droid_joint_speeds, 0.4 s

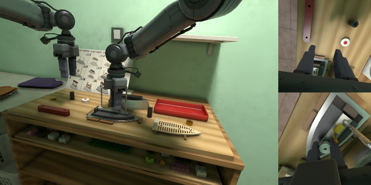R joints 14 7 -54 70 -42 -66 -44, 314 -3 74, 0 0 -100, 69 72 0, 26. L joints -14 -3 8 105 -55 -91 -42, 323 221 179, 0 0 -100, 100 2 0, 42. Torso joints 729. Base. Camera -204 -221 321, 92 22 -31, 25 -97 7

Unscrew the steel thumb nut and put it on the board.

[-0.25, -0.08, 0.25, 0.10, 0.55, -0.18, 0.68, 0.57, 0.00, 0.00, 0.00, 0.00, 0.00, 0.00, 0.00, 0.55, 0.000, 0.000, 0.000, 0.000]
